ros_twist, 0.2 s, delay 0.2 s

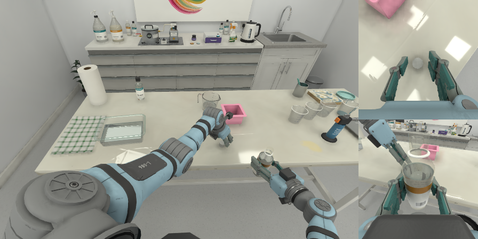R 593 92 93, 52 81 -28, 85 -52 6, 49. L 635 281 51, 49 -6 -87, -12 -99 0, 48. Camera 83 58 647, 56 52 -65, 68 -73 0

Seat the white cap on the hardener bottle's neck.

right_twist: {linear: {x: 0.000, y: 0.000, z: 0.000}, angular: {x: 0.00, y: 0.00, z: 0.00}}
right_gripper: {position: 0.039}
left_twist: {linear: {x: -0.004, y: 0.002, z: -0.038}, angular: {x: 0.00, y: 0.00, z: 0.00}}
left_gripper: {position: 0.048}
